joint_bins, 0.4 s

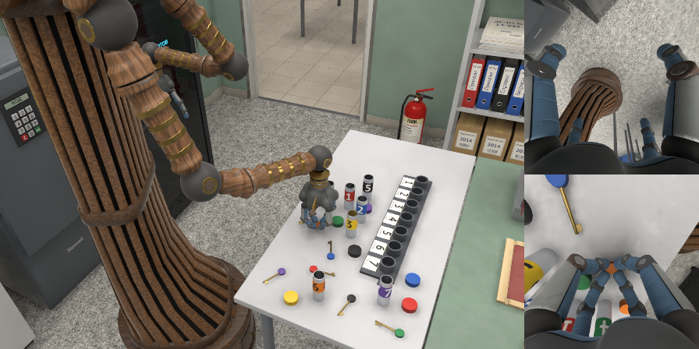R joints 36 19 -74 76 19 -82 -84, 577 -88 818, 0 0 -100, -48 88 0, 17, tips 0 -18 178, 18 0 178, 0 18 178, -18 0 178. L joints 15 36 129 118 -27 -94 96, -48 551 947, 0 0 -100, 38 93 0, 195, tips 0 110 179, 110 0 179, 0 -110 179, -110 0 179. Torso joints 640. Base. Camera 432 -1241 1937, -3 79 -61, 100 -1 -6

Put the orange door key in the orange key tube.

128 128 128 128 128 128 128 0 128 133 124 122 128 122 128 122 122 135 128 121 128 128 128 128 128 128 128 255 128 128 128 128 128 128 128 128 128 128 128 128 128 128 128 128
